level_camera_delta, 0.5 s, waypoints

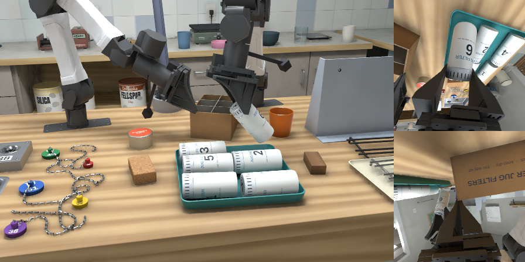R -15 342 997, 87 45 -21, 23 1 97, 2. L 107 291 862, -18 97 -17, 17 -14 -98, 51. Camera 426, 0 38 93, 100 1 0

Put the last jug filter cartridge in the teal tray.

R500500500500501500498 L510516492502504491498
